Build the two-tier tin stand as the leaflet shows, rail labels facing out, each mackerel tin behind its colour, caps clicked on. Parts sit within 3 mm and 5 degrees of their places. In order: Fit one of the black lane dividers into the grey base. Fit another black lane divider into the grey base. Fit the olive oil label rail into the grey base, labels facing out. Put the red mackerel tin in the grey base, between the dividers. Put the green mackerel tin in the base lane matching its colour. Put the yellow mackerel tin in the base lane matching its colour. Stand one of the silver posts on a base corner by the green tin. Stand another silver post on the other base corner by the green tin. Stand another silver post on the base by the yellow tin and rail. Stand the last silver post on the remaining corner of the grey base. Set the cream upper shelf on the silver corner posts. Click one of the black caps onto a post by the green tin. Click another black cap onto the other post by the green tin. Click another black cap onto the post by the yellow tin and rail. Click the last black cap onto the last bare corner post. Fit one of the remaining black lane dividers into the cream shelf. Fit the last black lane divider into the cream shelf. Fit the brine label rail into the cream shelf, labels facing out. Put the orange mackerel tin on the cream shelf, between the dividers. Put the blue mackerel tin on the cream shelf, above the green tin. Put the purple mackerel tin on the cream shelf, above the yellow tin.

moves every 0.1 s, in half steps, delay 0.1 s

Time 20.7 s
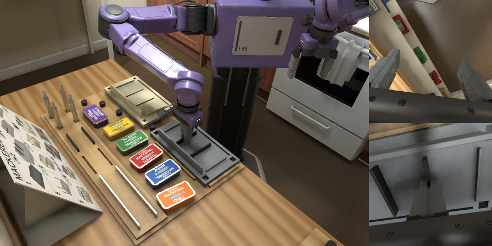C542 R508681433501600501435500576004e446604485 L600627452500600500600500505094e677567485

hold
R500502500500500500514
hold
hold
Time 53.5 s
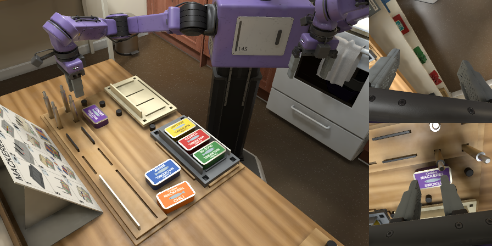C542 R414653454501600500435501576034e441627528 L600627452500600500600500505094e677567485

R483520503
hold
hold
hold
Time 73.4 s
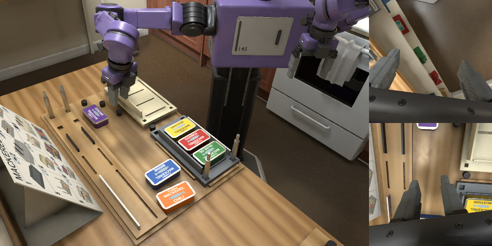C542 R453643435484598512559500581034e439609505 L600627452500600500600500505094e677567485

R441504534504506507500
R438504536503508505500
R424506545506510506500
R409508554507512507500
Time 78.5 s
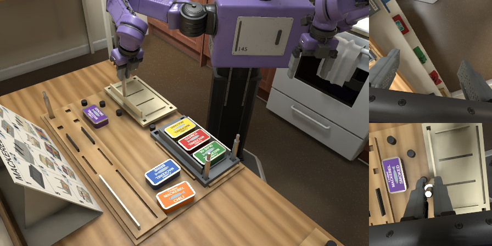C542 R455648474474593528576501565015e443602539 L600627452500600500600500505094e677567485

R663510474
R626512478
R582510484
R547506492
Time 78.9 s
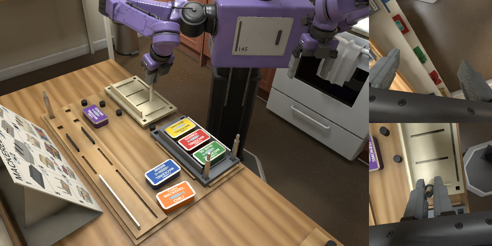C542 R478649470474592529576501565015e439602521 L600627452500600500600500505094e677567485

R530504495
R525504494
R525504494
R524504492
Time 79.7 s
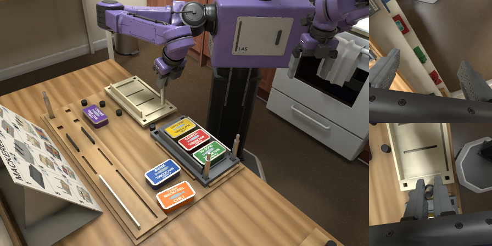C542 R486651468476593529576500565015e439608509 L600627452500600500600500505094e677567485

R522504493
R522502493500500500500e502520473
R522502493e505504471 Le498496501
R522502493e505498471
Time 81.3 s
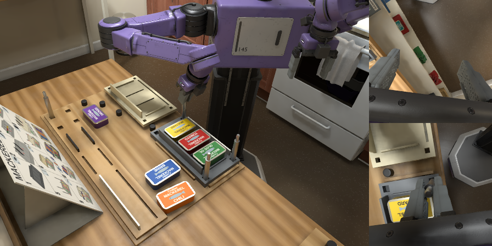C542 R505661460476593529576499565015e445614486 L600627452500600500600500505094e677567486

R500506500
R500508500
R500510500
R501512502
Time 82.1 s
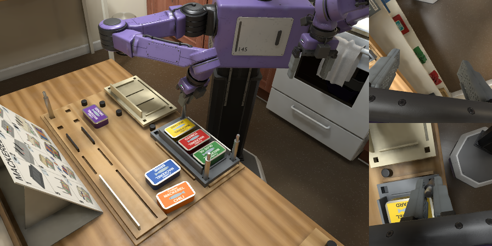C542 R505663460475593528576500565015e446615485 L600627452500600500600500505094e677567486

R500514500
hold
hold
hold
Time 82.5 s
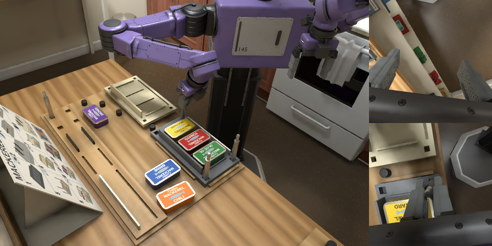C542 R505665460475593528576501565015e446615486 L600627452500600500600500505094e677567486

hold
R501500502500500500513
hold
hold
R500500500
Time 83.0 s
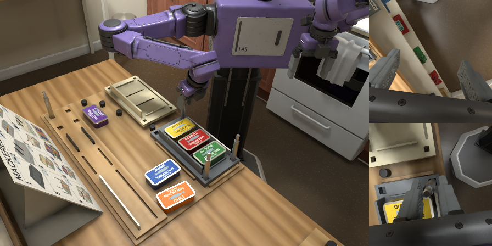C542 R505665460475593528576501565028e446615486 L600627452500600500600500505094e677567486

R500496500
R500484500
R500468500
R500450500
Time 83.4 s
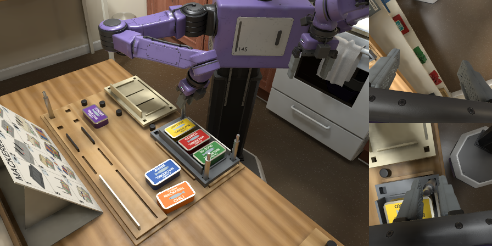C542 R505664460475593528576501565028e446615486 L600627452500600500600500505094e677567486

R499436498
R496426490
R485424476e499454503
R456432456498500497500e493452523
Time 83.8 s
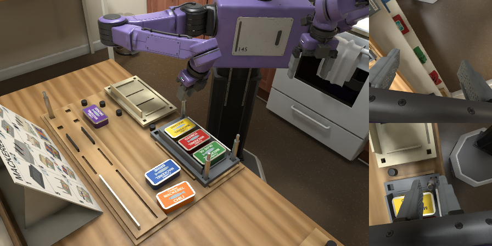C542 R505654459475593528576501565028e446611485 L600627452500600500600500505094e677567486

R422446440495500496500e484466543
R388462433493500493500e474482568
R365476438490500492500
R350486445489500490500
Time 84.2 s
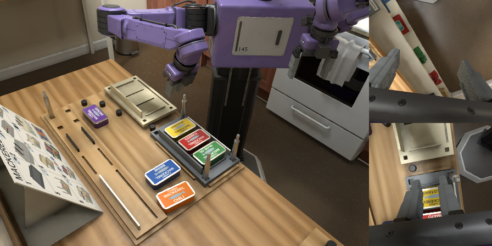C542 R493646451478594526576500565028e444605491 L600627452500600500600500505094e677567486

R342492455489498490506
R339498464489498490500
R335500473489500493500
R333502482489500493500
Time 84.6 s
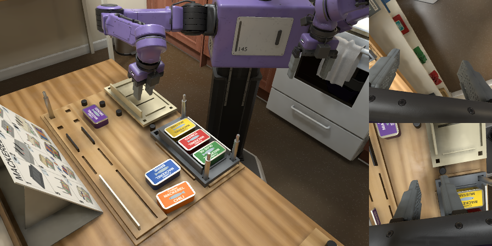C542 R469645444484597520576499565034e440609503 L600627452500600500600500505094e677567486

R332504487489500493500
R331506494489500493500
R333506500488500491500
R333508508488500491500
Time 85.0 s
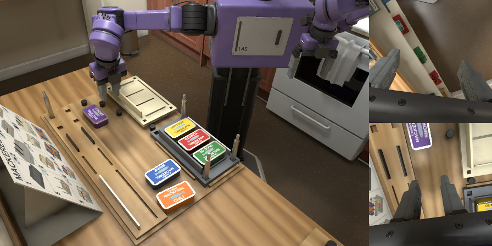C542 R443645442489598514576499565034e439614513 L600627452500600500600500505094e677567486

R334508514488500491500
R334512521489500493500
R337514529489500493500
R338518539489500493500
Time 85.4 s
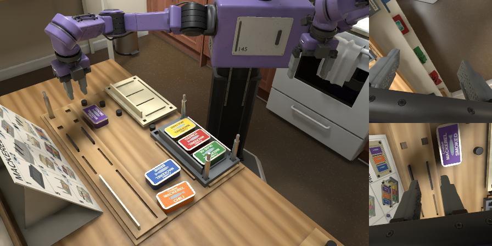C542 R417646444495600508576499565034e439618517 L600627452500600500600500505094e677567486

R348522550490500495500
R362532562490500495500
R386542566
R421550559494500499500
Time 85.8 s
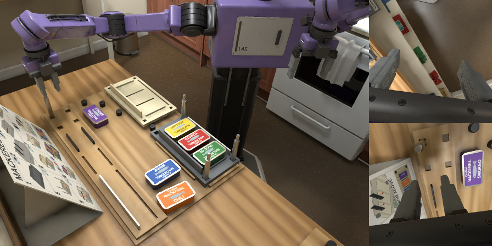C542 R394650452500600502576499565034e439620517 L600627452500600500600500505094e677567486

R455548542
R479534523
hold
R498506504
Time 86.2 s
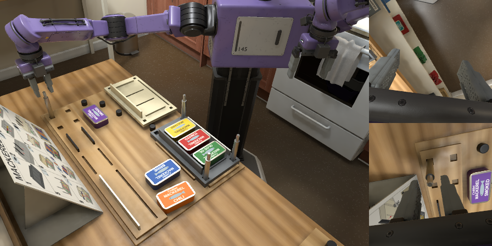C542 R387657458501600500576499565034e439624519 L600627452500600500600500505094e677567486

hold
hold
hold
R500518500
R500538500
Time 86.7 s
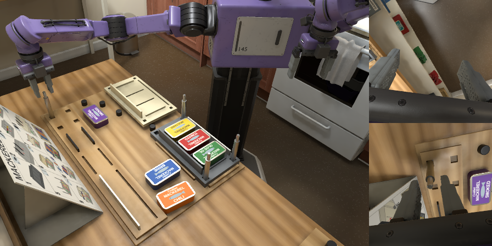C542 R387657459500600500576500565034e439625520 L600627452500600500600500505094e677567486

R498554501
R498556501
R498540501
hold
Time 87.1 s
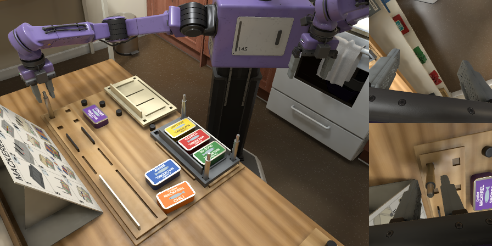C542 R386664459500600501576500565034e440627521 L600627452500600500600500505094e677567486

hold
R501502502500500500466
hold
R500500500
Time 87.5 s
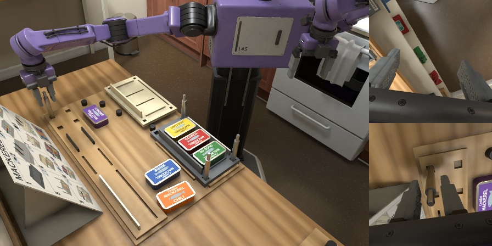C542 R386667459500600500576500565025e440627521 L600627452500600500600500505094e677567486

hold
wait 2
R500486500
R504468500
R520444497
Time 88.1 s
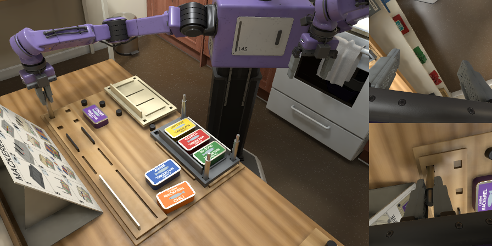C542 R386666459500600501576500565015e440627521 L600627452500600500600500505094e677567486

R542430492
R580426485
R617434479
R645446476
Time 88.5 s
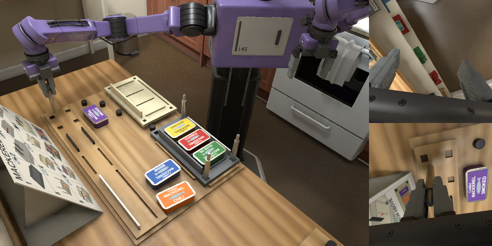C542 R394656457500600500576500565015e440626522 L600627452500600500600500505094e677567486

R660460473
R669472472
R671480471
R672488470
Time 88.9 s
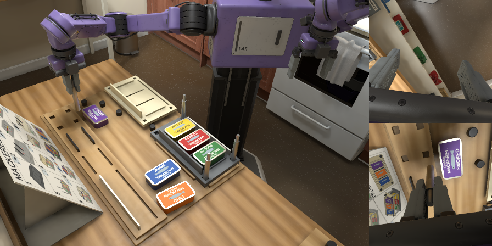C542 R417649452499600500576501565015e440625527 L600627452500600500600500505094e677567486

R673494472e496486490
R673502472
R675506471
R672514470
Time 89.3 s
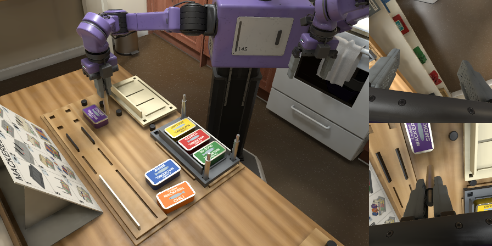C542 R444648447499600500576501565015e440622527 L600627452500600500600500505094e677567486

R671522471
R665536473
R652548476499500498500
R619556483
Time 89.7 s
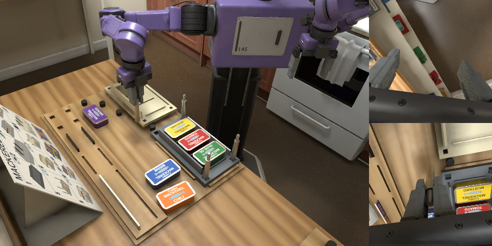C542 R470652442499600501576500565015e439617518 L600627452500600500600500505094e677567486

R580556488
R542540495
R520522497
hold
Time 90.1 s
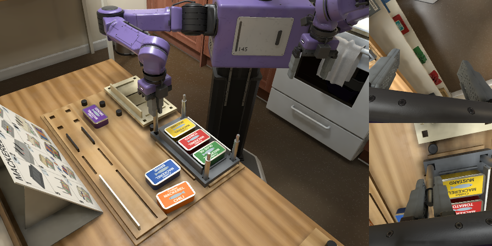C542 R482660440499600501576500565015e439614511 L600627452500600500600500505094e677567486

hold
hold
R500502500
R498504501
R498506501
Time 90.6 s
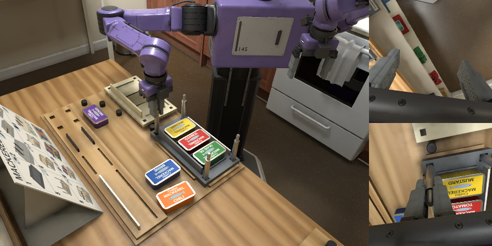C542 R483661440500600500576500565015e439614511 L600627452500600500600500505094e677567486

R498508501
R500510500
R500510500
R500512500
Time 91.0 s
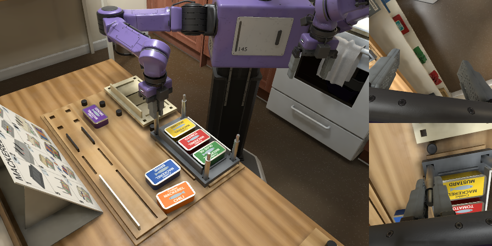C542 R483662440500600500576500565015e439614511 L600627452500600500600500505094e677567486

R500512500
R500512500
R500512500
R500512500
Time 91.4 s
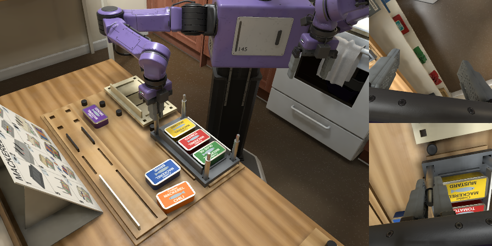C542 R482664440500600500576500565015e439615511 L600627452500600500600500505094e677567486

R500510500
hold
hold
hold
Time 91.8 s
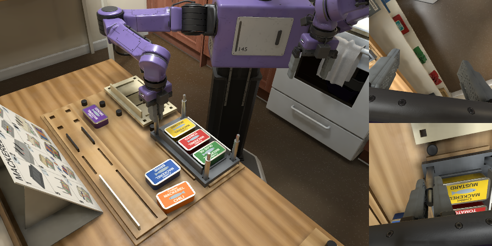C542 R482665440500600500576500565015e439615511 L600627452500600500600500505094e677567486

R500500500500500500513
hold
hold
hold
R500498500
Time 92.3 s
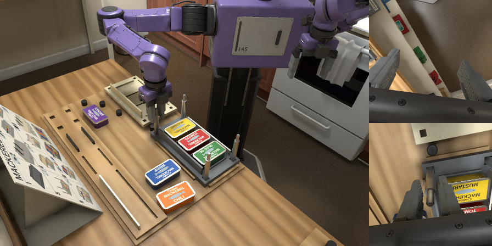C542 R482666440500600500576500565028e439615511 L600627452500600500600500505094e677567486

R500486500
R500472500
R500454500
R501440502
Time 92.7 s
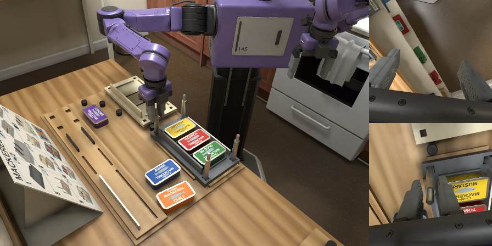C542 R482664440500600500576500565028e439615511 L600627452500600500600500505094e677567486

R497432507
R486434516
R464450541
R439472569
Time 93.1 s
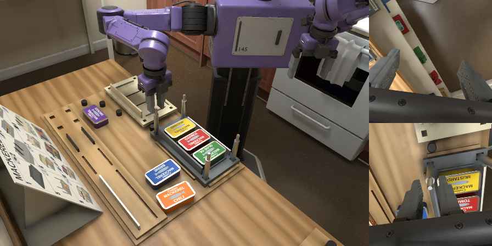C542 R482654441500600500576500565028e439614511 L600627452500600500600500505094e677567486

R417498594
R403520610
R399540617
R399554617
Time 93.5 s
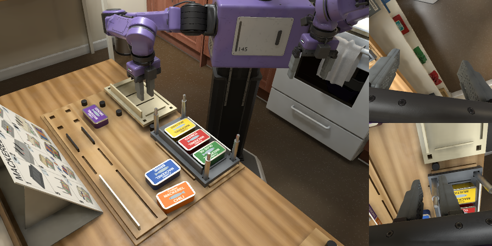C542 R471652453500600500576500565028e440622527 L600627452500600500600500505094e677567486

R404568611e569564645
R414578601e574546630
R434576576e563530597
R457566553e548522566
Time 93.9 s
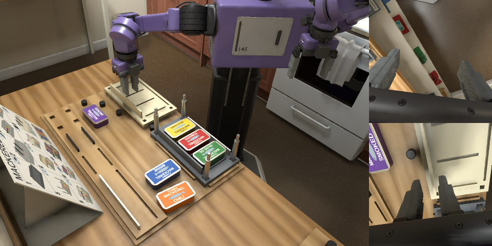C542 R456661470500600499576500565028e450634549 L600627452500600500600500505094e677567486

R477544528e530518533
Re515510517
R498510504500500500500
hold
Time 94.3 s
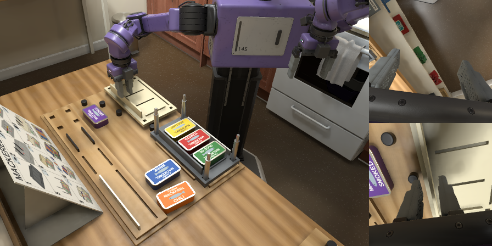C542 R451669477500600500576500565028e456637558 L600627452500600500600500505094e677567486

R500500500
hold
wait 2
R500510500
R498522501e505502504
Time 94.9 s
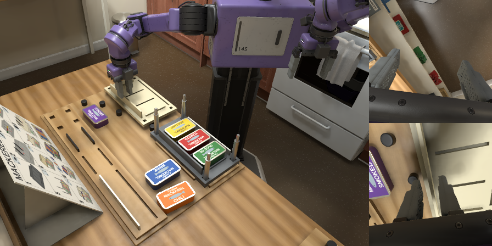C542 R451670477500600500576500565028e456637558 L600627452500600500600500505094e677567486

R498538501e507502507
R498548501e507498512
R498546501e507498512
R500540500e505498508
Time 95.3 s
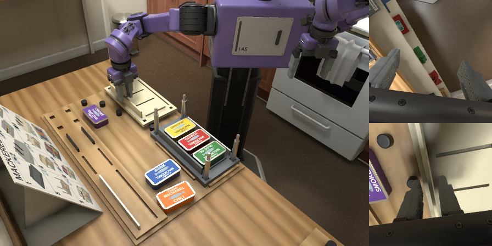C542 R451674477500600500576500565028e457638559 L600627452500600500600500505094e677567486

R500524500
hold
hold
R500502500500500500472
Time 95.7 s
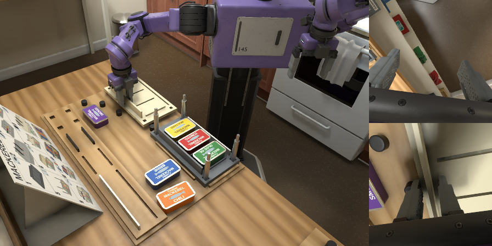C542 R450679477500600500576500565028e458638560 L600627452500600500600500505094e677567486

hold
R500500500
hold
hold
hold
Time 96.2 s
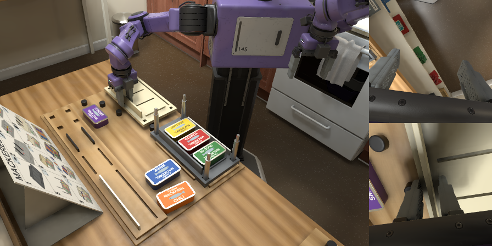C542 R450680477500600500576500565027e458638560 L600627452500600500600500505094e677567486

hold
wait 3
R500486500
R500470500
R502442499
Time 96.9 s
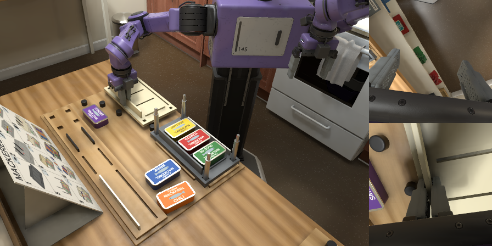C542 R450679477500600500576500565010e458637560 L600627452500600500600500505094e677567486

R503418498
R511386491
R521366480e456420466
R537356461502500499500
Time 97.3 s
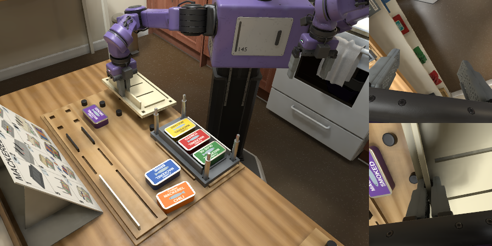C542 R451666477500600500576500565010e455631559 L600627452500600500600500505094e677567486

R551362442
R568376424503498498500
R582392412502498496500
R593412400502498496500
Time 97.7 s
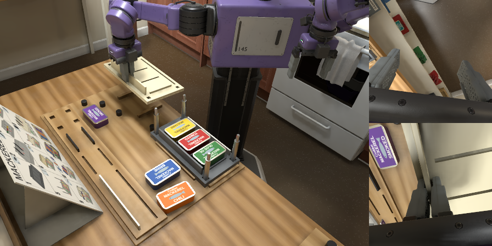C542 R458645468500600501576499565010e446616549 L600627452500600500600500505094e677567486

R600428393501500494500
R606446387503500493500
R608462383
R609478380504498495500
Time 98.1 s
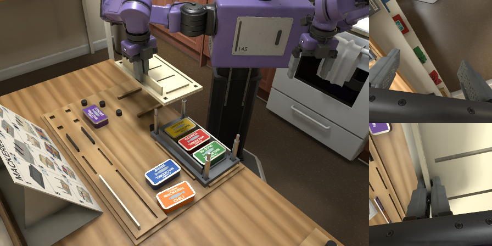C542 R473634451502600502576497565010e439608524 L600627452500600500600500505094e677566486

R609494380
R610512382502498496500
R605530385502500496500e553514361
R595554396e550516384
